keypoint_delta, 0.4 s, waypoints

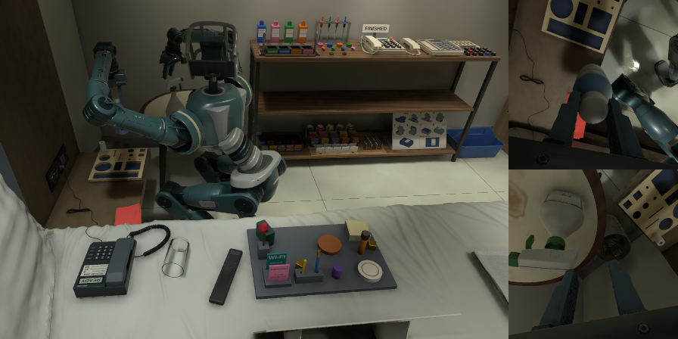R -399 725 1775, -29 95 15, -45 0 -89, 35. L -541 693 1419, -2 100 9, 97 0 23, 29. Base. Camera 1547, 2 59 81, 100 -4 0

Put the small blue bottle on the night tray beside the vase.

R500500500 L422594592484500507504500487 B500500500
